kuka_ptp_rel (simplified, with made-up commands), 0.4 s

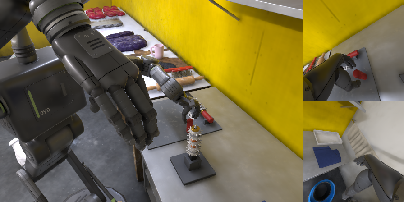R joints 124 22 -79 62 -98 97 -140, 551 -131 524, 0 0 -100, 100 0 0, 96, tips 15 -12 123, 21 106 124, 4 106 125, -13 107 122, -28 104 102. L joints 38 64 -42 113 35 -107 102, 415 431 90, 0 0 -100, -33 -94 0, 44, tips 15 -17 125, 23 -76 125, 6 -76 126, -10 -40 66, -21 -39 60. Torso joints 340. Base. Camera 750 -316 731, -50 67 -55, 82 58 -4

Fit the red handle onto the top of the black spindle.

L: PTP_REL {A1 -1.71, A2 -0.68, A3 -0.79, A4 -1.29, A5 -1.63, A6 2.13, A7 0.73}
L: GRIP(43.5)
